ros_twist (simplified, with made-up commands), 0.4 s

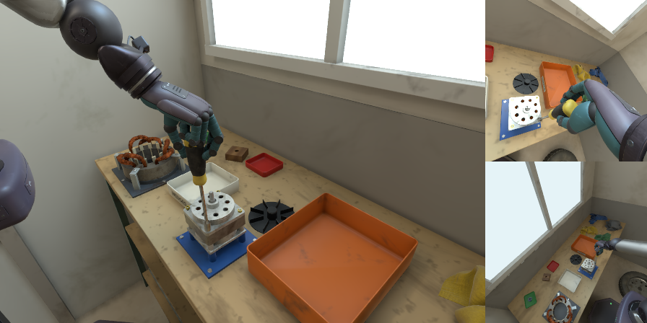R 418 -248 1124, 1 3 -100, 79 -61 -1, 25, tips 15 26 124, 24 66 125, 5 66 125, -10 43 56, -22 42 51. Base. Camera 221 -652 1360, 51 69 -51, 78 -62 -5

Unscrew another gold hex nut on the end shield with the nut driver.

twist: {linear: {x: 0.000, y: -0.001, z: -0.001}, angular: {x: -0.01, y: 0.00, z: 0.94}}
gripper: {position: 0.010}
thumb: {thumb_x: 0.000, thumb_y: 0.000, thumb_z: 0.000}
index: {index_x: 0.000, index_y: 0.000, index_z: 0.000}
middle: {middle_x: 0.000, middle_y: 0.000, middle_z: 0.000}
ring: {ring_x: 0.000, ring_y: 0.000, ring_z: 0.000}
little: {little_x: 0.000, little_y: 0.000, little_z: 0.000}
cmd_vel: {linear: {x: 0.000, y: 0.000}, angular: {z: 0.000}}
